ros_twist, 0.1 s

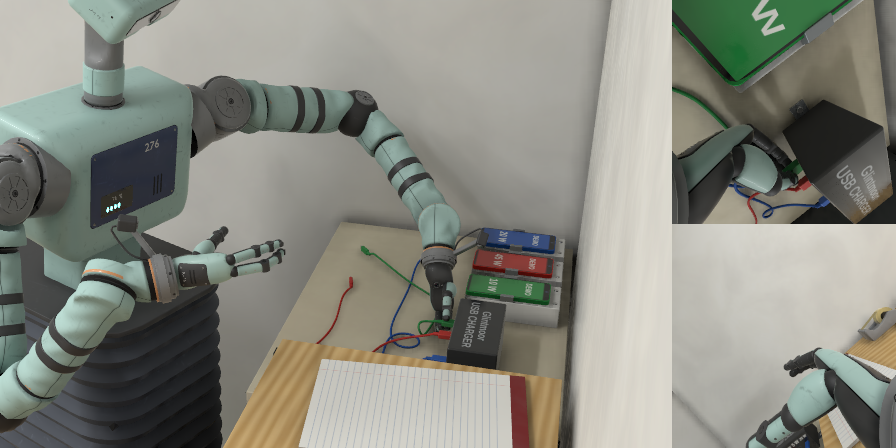R 430 -94 331, -1 99 10, 100 0 5, 81, tips 13 -10 103, 18 89 104, 3 90 105. L 525 314 47, 56 -83 -5, 4 -3 100, 4, tips 11 -32 104, 14 -49 105, 2 -49 105. Base. Camera 1261 -1042 955, -53 73 -43, 81 59 2

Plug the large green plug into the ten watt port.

right_twist: {linear: {x: 0.000, y: 0.000, z: 0.000}, angular: {x: 0.00, y: 0.00, z: 0.00}}
right_gripper: {position: 0.081}
right_thumb: {thumb_x: 0.000, thumb_y: 0.000, thumb_z: 0.000}
right_index: {index_x: 0.000, index_y: 0.000, index_z: 0.000}
right_middle: {middle_x: 0.000, middle_y: 0.000, middle_z: 0.000}
left_twist: {linear: {x: 0.009, y: 0.006, z: -0.001}, angular: {x: 0.00, y: 0.00, z: 0.00}}
left_gripper: {position: 0.007}
left_thumb: {thumb_x: 0.000, thumb_y: 0.000, thumb_z: 0.000}
left_index: {index_x: -0.008, index_y: -0.014, index_z: 0.002}
left_middle: {middle_x: 0.000, middle_y: -0.013, middle_z: 0.003}
cmd_vel: {linear: {x: 0.000, y: 0.000}, angular: {z: 0.00}}
